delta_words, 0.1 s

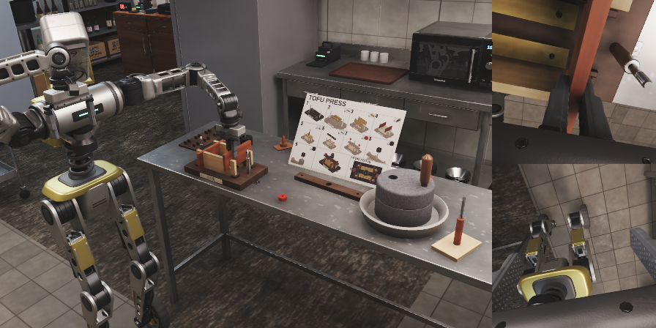R -525 500 1291, 0 100 0, -66 0 -76, 110. L -100 796 1681, 0 100 0, 78 0 -63, 11. Base. Camera 1760, -3 45 89, 100 6 0

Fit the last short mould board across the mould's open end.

L down 5 close 11 B500500500
